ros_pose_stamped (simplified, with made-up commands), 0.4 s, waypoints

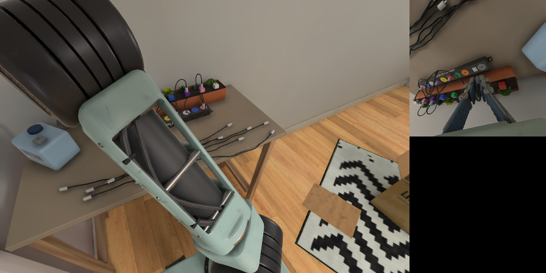R 597 198 929, 38 -27 -89, 20 96 -20, 11. Base. Camera -7 100 1348, 63 -30 -71, -43 -90 0
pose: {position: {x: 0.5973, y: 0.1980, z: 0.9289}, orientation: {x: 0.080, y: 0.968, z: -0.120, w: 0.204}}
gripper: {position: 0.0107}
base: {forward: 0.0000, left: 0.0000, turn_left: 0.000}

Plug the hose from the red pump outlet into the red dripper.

pose: {position: {x: 0.6511, y: 0.2489, z: 0.9271}, orientation: {x: 0.193, y: 0.944, z: -0.065, w: 0.261}}
gripper: {position: 0.0002}
base: {forward: -0.0003, left: 0.0002, turn_left: 0.000}
